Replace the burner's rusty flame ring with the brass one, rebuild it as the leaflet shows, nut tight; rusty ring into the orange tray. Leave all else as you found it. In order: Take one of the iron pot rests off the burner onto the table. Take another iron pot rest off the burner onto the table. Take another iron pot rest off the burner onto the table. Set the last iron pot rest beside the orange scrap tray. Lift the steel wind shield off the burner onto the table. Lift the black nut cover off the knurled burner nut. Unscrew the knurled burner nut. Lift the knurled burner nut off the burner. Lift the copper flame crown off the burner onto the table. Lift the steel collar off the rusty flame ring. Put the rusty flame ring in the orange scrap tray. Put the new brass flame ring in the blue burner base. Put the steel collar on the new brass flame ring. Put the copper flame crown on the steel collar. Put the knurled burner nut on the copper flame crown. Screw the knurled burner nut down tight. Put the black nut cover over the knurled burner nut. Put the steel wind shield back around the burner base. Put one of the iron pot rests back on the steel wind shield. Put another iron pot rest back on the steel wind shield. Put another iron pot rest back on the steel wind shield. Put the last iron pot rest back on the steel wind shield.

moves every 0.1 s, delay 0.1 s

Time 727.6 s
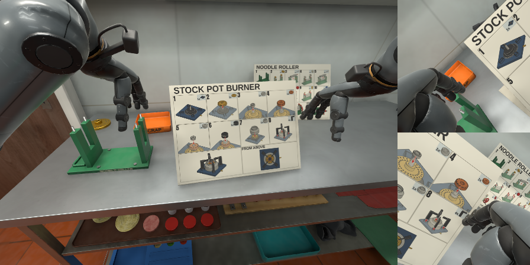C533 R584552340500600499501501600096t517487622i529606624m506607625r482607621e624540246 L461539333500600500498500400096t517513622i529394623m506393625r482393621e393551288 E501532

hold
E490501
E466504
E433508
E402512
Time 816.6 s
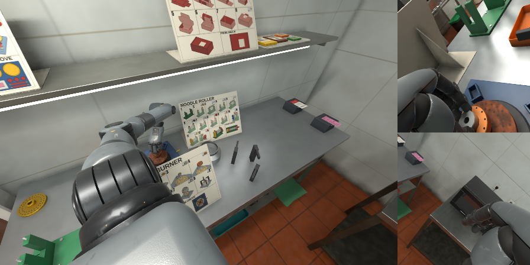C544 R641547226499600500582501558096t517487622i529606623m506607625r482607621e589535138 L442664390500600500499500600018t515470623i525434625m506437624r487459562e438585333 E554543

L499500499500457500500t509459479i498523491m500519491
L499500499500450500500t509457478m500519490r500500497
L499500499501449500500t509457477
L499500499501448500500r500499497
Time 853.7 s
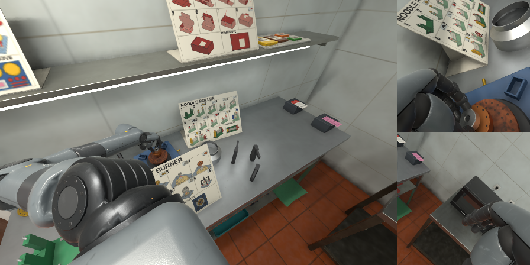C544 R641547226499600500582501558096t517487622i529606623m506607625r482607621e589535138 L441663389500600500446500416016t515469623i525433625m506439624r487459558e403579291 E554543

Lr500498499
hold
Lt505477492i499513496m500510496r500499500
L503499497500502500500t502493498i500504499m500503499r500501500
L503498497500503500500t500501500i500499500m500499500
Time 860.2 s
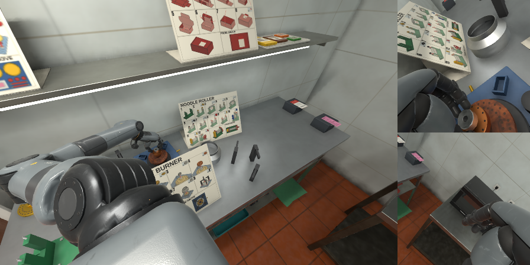C544 R641547226499600500582501558096t517487622i529606623m506607625r482607621e589535138 L441663389500600500409500459034t516477623i526426625m506428625r487459561e407583300 E554543

L500500503499551500500r500501505
L500499503499552500500r500501504
L500499503499552500500
L500499502499552501500
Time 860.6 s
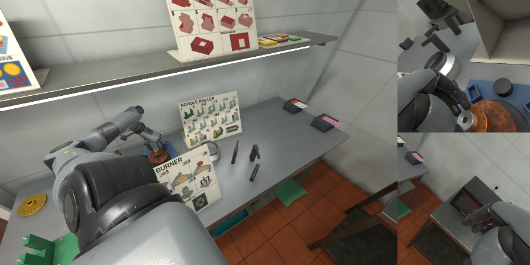C544 R641547226499600500582501558096t517487622i529606623m506607625r482607621e589535138 L441663390501600501403501525034t517478624i526428625m506428625r487460566e421585319 E554543

L500499502499552502500
L500499501499552502500
L500498501500552502500
L500499501500552502500
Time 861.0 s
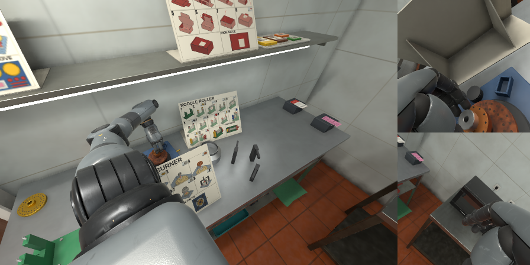C544 R641547226499600500582501558096t517487622i529606623m506607625r482607621e589535138 L442663390501600500450500587034t517478624i526428625m506428625r487460566e436584332 E554543

L500500501499547502500e509496506
L500500499499534502500
L500500498500520501500
L499500499500508501500
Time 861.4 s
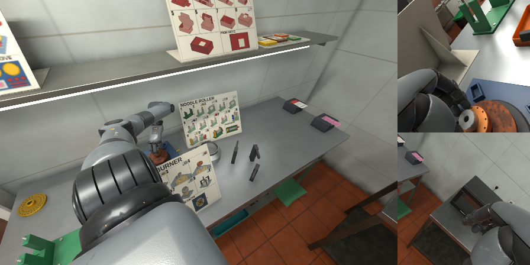C544 R641547226499600500582501558096t517487622i529606623m506607625r482607621e589535138 L442662390500600500509500600034t517478624i526428625m506428625r487460566e437583333 E554543

L499500500
L500500500500500500500
hold
L500500500t500495500i500504500m500505500
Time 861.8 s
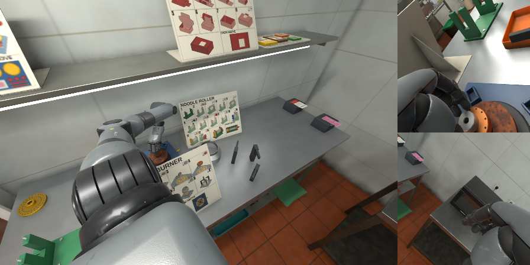C544 R641547226499600500582501558096t517487622i529606623m506607625r482607621e589535138 L442662390500600500513500599034t517478624i526428625m506428625r487460566e437583333 E554543

L500501499500498500500t500494500i500505500
L500501499500497500500m500505500
L500500500501496500500t500495500i500505500m500506500
L500500500500494500500t500500499i500505500m500505500
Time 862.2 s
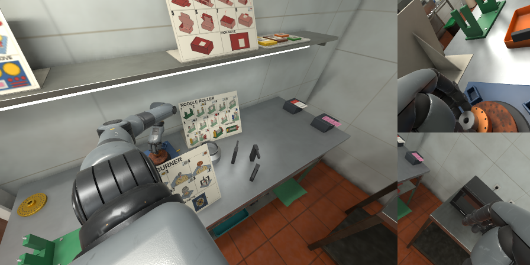C544 R641547226499600500582501558096t517487622i529606623m506607625r482607621e589535138 L442663390500600500509500600024t517473624i525433625m506434625r487460566e437583333 E554543

L499500500500489500500i500501500m500503500
L499500500500479500500t502488497i500505499m500504498r500500499
L500500501501464500500t503475492i499510496m500510495r500500497e497498499
L500501501501453500500t504465487i499516494m500516492
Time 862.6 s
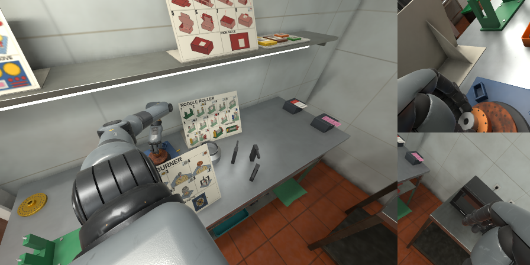C544 R641547226499600500582501558096t517487622i529606623m506607625r482607621e589535138 L442663390499600500466499594020t517471623i525434625m506435625r487460565e437583333 E554543

L499500500500449500500r500500497
L499500499500449499500t504469488i499517495r500500497
L500500499501449500500
L500500499501448500500t505469487r500500497e459496462
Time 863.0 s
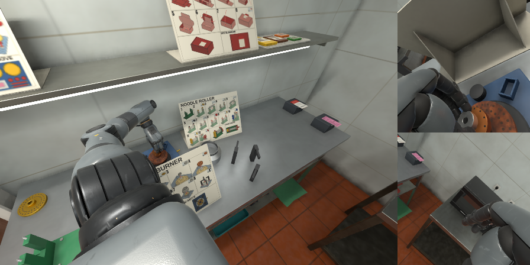C544 R641547226499600500582501558096t517487622i529606623m506607625r482607621e589535138 L442663390499600500414499551019t516470623i525435625m506435624r487460562e425583324 E554543

L500501499501449500500
L500501499501448500500r500500497
L500501499501448500500e469490456
L500501500501451500500
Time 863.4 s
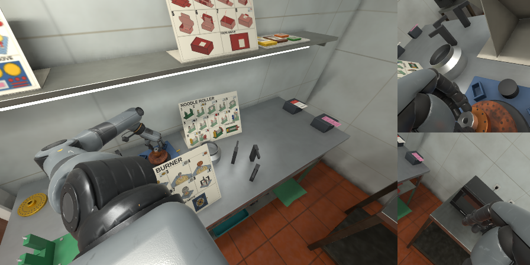C544 R641547226499600500582501558096t517487622i529606623m506607625r482607621e589535139 L441663389499600499404499473019t515470623i525435625m506435624r487460559e409580306 E554543

L500501500501459500500t506469487i499516494r500499499
L500501500501465500500
L501501500501469500500e491493481
L501501499501475500500r500499499e497512480
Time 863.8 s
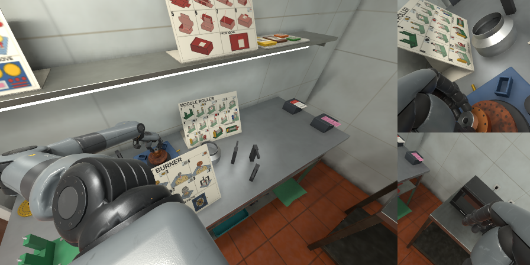C544 R641547226499600500582501558096t517487622i529606623m506607625r482607621e589535138 L441663389499600500436499423019t516470623i525435624m506435624r487459558e403574296 E554543

L501501500501482499500
L501500500501490499500
L500500500500497500500
hold
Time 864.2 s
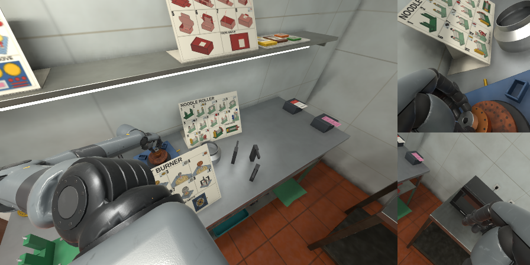C544 R641547226499600500582501558096t517487622i529606623m506607625r482607621e589535138 L442663389500600500447500415019t516470623i525435624m506435624r487458557e403578291 E554543

hold
L500500499500501500500t504479493i499511497m500511496
L499499498500502500500t501495499i500503499m500503499
L499499498500504500500t500501500i500499500m500499500
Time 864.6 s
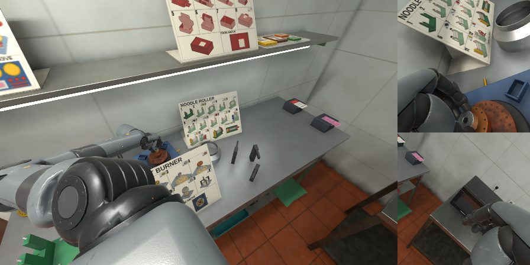C544 R641547226499600500582501558096t517487622i529606623m506607625r482607621e589535138 L441663389500600500445500417021t516470623i525433625m506434625r487458557e403578291 E554543

L499499499500505500500t500502500i500499500e500498502
L499500499500510500500t500502500i500499500m500499500e502503503
L499500499500516500500t500502500i500499500m500498500e504507506
L499500499499525501500t500507500i500495500m500495499r500501502
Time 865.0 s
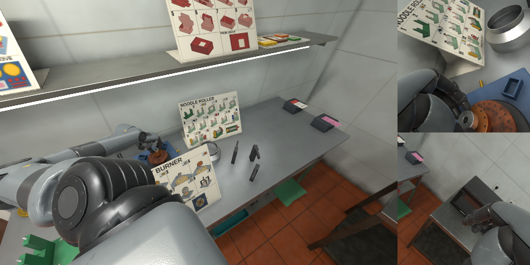C544 R641547226499600500582501558096t517487622i529606623m506607625r482607621e589535138 L441663389500600501433500426025t516473623i526431625m506432625r487458557e403579293 E554543

L499500500499534501500t500506500i501495499m500495499r500501505
L499499502499541500500i500495499m500496499r500500506
L500499503499546499500i500499500m500499500r500501506
L501499503499550500500i500502500m500501500r500501505
